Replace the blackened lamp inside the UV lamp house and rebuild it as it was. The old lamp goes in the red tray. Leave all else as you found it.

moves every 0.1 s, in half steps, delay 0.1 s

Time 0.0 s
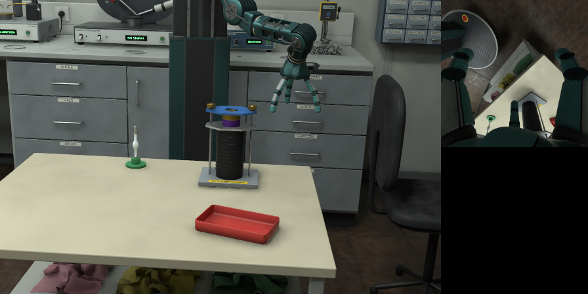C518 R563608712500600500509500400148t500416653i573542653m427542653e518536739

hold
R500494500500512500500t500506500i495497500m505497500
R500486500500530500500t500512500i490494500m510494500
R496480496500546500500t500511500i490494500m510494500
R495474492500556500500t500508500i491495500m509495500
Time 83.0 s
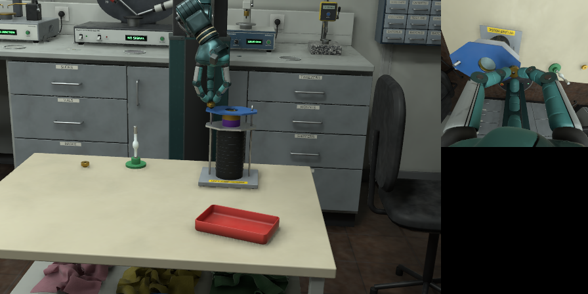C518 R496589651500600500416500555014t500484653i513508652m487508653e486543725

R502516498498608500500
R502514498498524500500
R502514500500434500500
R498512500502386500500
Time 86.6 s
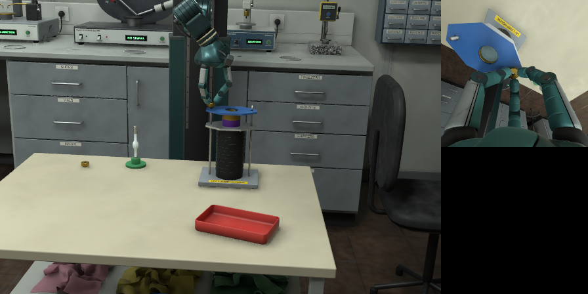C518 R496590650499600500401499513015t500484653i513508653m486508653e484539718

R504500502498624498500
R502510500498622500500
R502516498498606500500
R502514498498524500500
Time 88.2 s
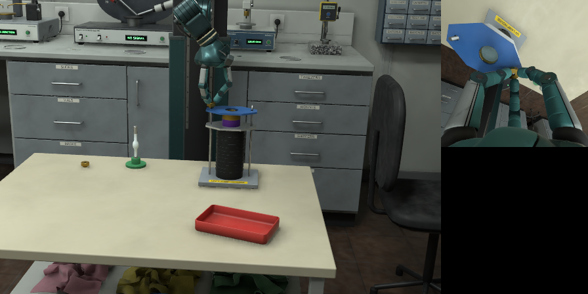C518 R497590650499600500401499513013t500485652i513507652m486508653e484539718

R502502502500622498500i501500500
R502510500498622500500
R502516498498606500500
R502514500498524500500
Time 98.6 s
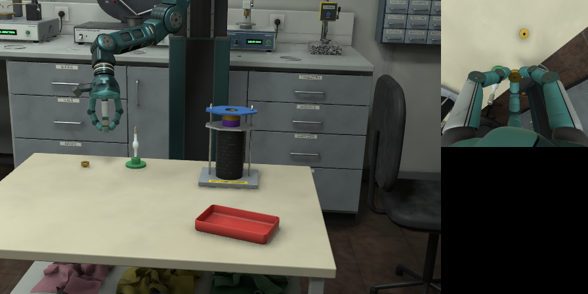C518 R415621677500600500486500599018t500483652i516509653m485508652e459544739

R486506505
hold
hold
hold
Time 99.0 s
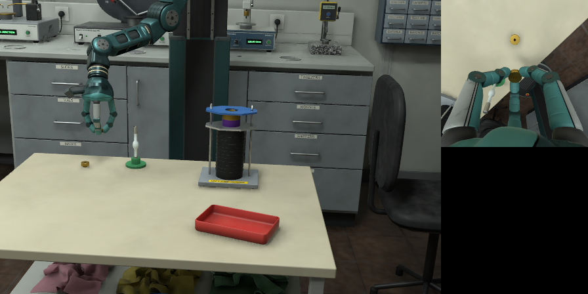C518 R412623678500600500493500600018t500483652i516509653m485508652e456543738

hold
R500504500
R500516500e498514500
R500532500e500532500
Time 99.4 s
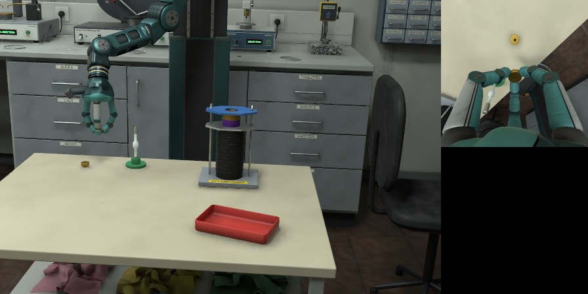C518 R412624678500600500492500600018t500483652i516509653m485508652e456543738

R502546500e498542498
R500552500e496540496
R500548500e496540498
R500542500e500542500
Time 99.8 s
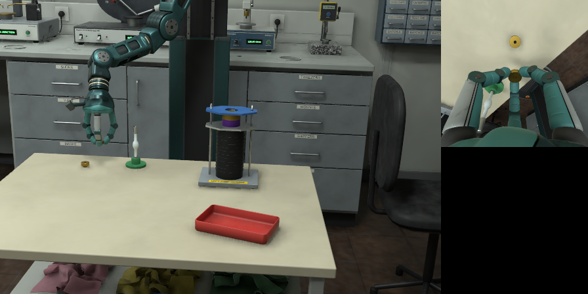C518 R412634678500600500492500600018t500483652i516509653m485508652e455550738

R500538500e500542500
R500538500e500542500
R500530500e504544502
Re504532504
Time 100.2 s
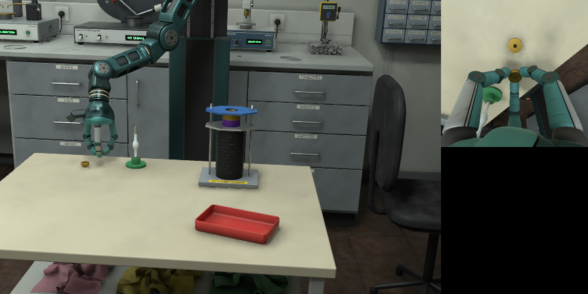C518 R412642678500600500492500600018t500483652i516509653m485508652e455559738

hold
hold
hold
hold
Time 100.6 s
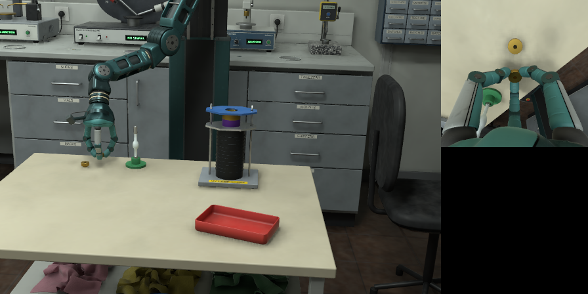C518 R412643678500600500492500600018t500483652i516509653m485508652e456563738

R500496500
R502494500t500514493i480487487m519490489
R502510500
R502528500
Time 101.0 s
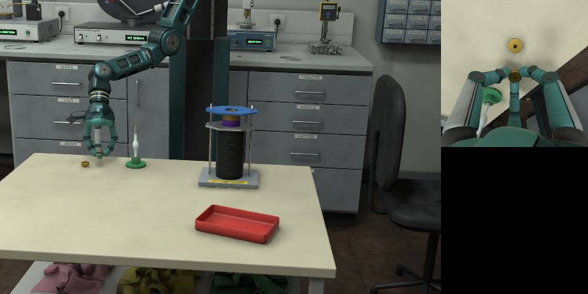C518 R412642678500600500492500600018t500483652i516509653m485508652e456563739

R500532498
R500524498
R498512500
hold
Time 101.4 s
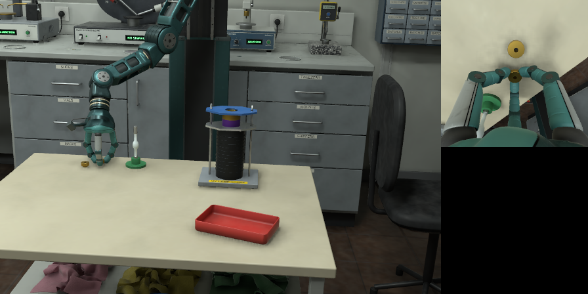C518 R412648678500600500492500600018t500483652i516509652m485509652e454561736

Ri481487488m519490489
hold
Rt500511495i485490491m514493492
Rt500504499i495497498m505497498
R500500502t500499500i501500500m499500500
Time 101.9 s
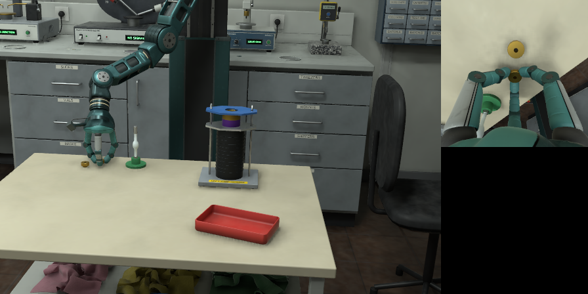C518 R412648678500600500492500600018t500482652i516509652m485509652e454561736

Rt500499500
Rt500499500i501501500m499501500
R502502500t500498500i502501500m498501500
Rt500494500i505503500m494503500
Rt500492500i506504500m492504500
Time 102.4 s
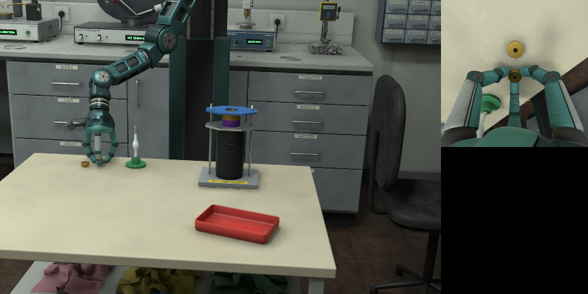C518 R412648678500600500492500600023t500480653i518510653m483510653e454561736

Rt500492500i506504500m492504500
Ri505503500m494503500
R500490500t500493499i506504500m493504500
R500464500t500488499i511506500m489506500
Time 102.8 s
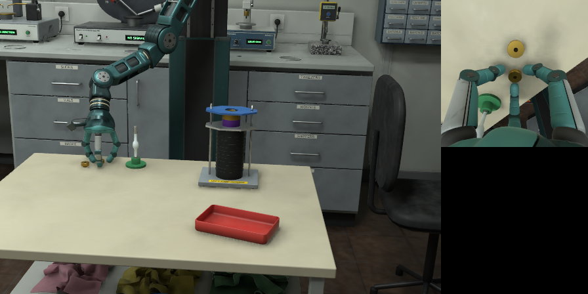C518 R412648678500600500492500600039t500471653i524514652m476514652e454561736

R506446498500498500500t500488500i511507500m489506500
R521446494500494500500t500487500i512507500m489507500
R543450487500488500500t500487501i512507500m488507500
R566444479500482500500t500485500i514508500m486508500
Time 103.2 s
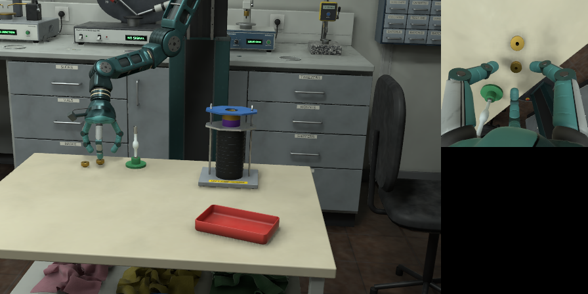C518 R414639678500600500490500600067t500457652i536521652m464521652e458564740

R580438474502478500500t500484500i515509500m485509500
R587434471502476498500t500483500i516509500m485509500
R587434471500476498500m489506500
R586434473500476498500
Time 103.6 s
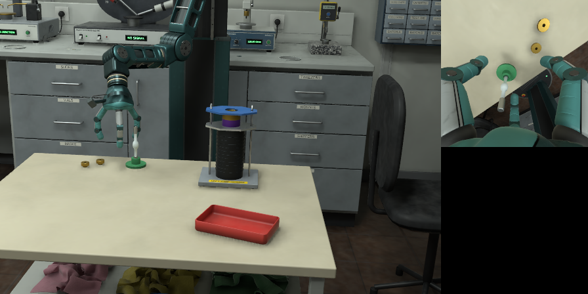C518 R429626673499600500476500597108t500437653i554531653m446531653e467567741

R586436473500476498500
R586436473500476498500
R586436473500476498500
R584434473500476500500
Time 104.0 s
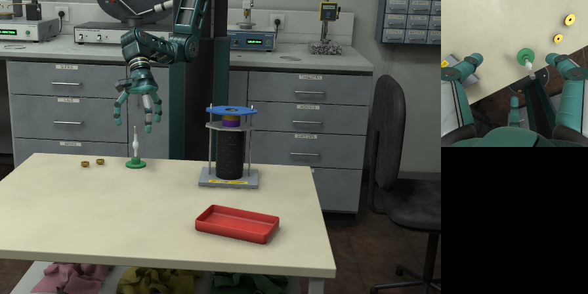C518 R448612667500600500459500591120t500431653i559534653m441534653e472568740

R587434471500476500500
R587434471500476498500
R589438471500474498500
R591444471500472498500
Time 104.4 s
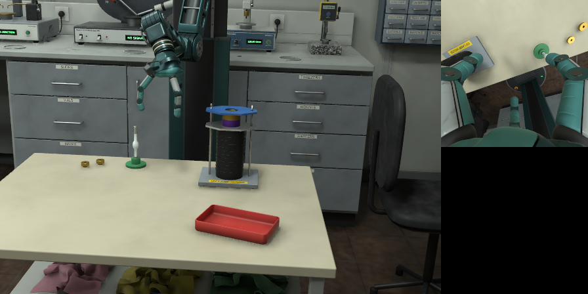C518 R466599661500600500444500583120t500431653i559534653m441534653e476566734

R597454470502472498500
R601464468502476500500
R603476468500478500500
R605486468500478498500
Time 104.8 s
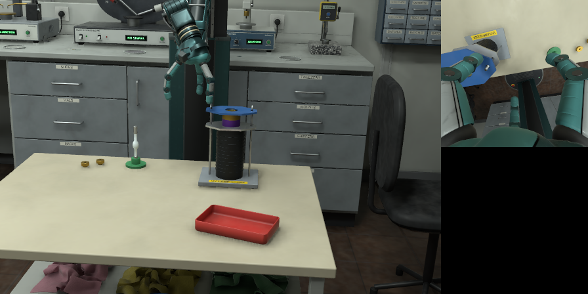C518 R486588655500600501429499570120t500431653i559534653m441534653e482562724

R601494468500478498500
R589498471498480498500
R568500479498486498500
R535500491
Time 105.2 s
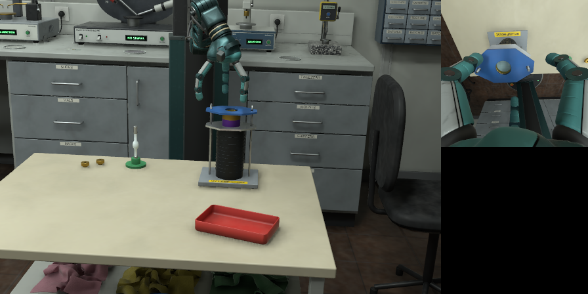C518 R507587648500600501419500558120t500431653i559534653m441534653e490558718

R508500497500498500500
R498500500
hold
R500508500
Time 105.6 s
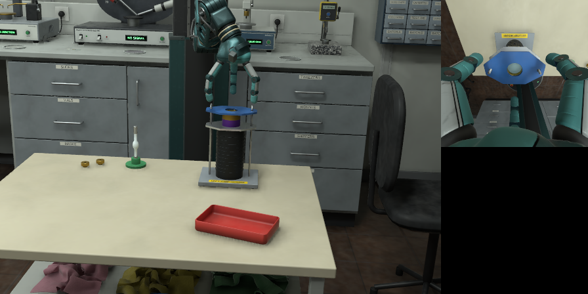C518 R511587647500600500417500556120t500431653i559534653m441534653e492557716

R498530500
R498550500500502500500
R498556500
R500554500
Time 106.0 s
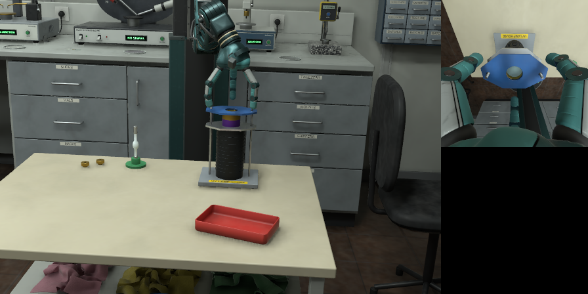C518 R511592647500600501417500556120t500431653i559534653m441534653e492558718

R500552500
R500550500
R500548500
R500538500
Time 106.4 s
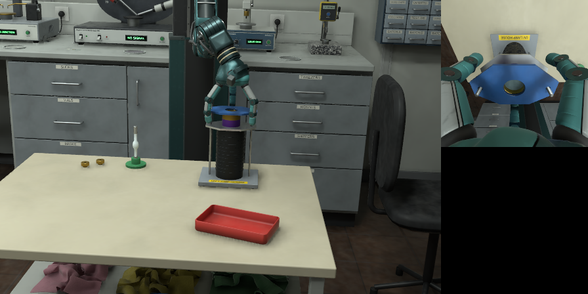C518 R511603647500600501417500556120t500431653i559534653m441534653e492560721

R500520500
hold
hold
R500502500t500503500i499499500m501499500
R500504500498500500500t500507500i496498500m504498500
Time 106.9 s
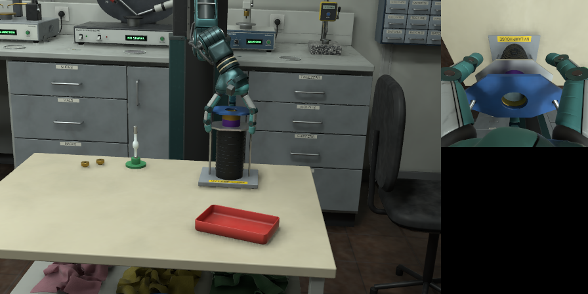C518 R511608647500600500417500556120t500431653i559534653m441534653e492561722

Rt500506500
Rt500503500i496498500m504498500
Ri496498500m504498500
Rt500501500i496498500m504498500
